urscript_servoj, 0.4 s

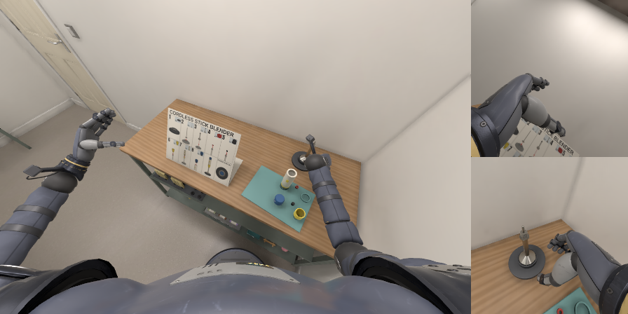R joints 9 16 -5 85 -22 -66 100, 571 -390 133, 46 6 -89, 18 -98 2, 63, tips 15 8 124, 21 86 125, 4 87 125, -12 88 122, -28 90 109. L joints -16 54 8 94 3 40 125, 502 385 436, 43 -90 6, -80 -41 -43, 96, tips 15 12 123, 21 -106 124, 4 -106 125, -13 -107 122, -28 -104 102. Torso joints 929. Camera 123 -1 810, 57 0 -82, -1 -100 0
servoj([0.1582, 0.2852, -0.0938, 1.4888, -0.3812, -1.1593, 1.7482]) # right
rq_move(87) # right
set_thumb([0.015, 0.008, 0.124]) # right
set_index([0.021, 0.086, 0.125]) # right
set_middle([0.004, 0.087, 0.125]) # right
set_ring([-0.012, 0.088, 0.122]) # right
set_little([-0.028, 0.090, 0.109]) # right
servoj([-0.2853, 0.9351, 0.1460, 1.6357, 0.0604, 0.6972, 2.1805]) # left
rq_move(0) # left
set_thumb([0.015, 0.012, 0.123]) # left
set_index([0.021, -0.106, 0.124]) # left
set_middle([0.004, -0.106, 0.125]) # left
set_ring([-0.013, -0.107, 0.122]) # left
set_little([-0.028, -0.104, 0.102]) # left
set_torso([0.929])

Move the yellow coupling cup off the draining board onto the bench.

servoj([-0.1246, 0.2655, -0.0892, 1.8125, -0.4421, -1.2558, 1.8039]) # right
rq_move(91) # right
set_middle([0.004, 0.086, 0.125]) # right
set_ring([-0.012, 0.085, 0.122]) # right
set_little([-0.028, 0.088, 0.109]) # right
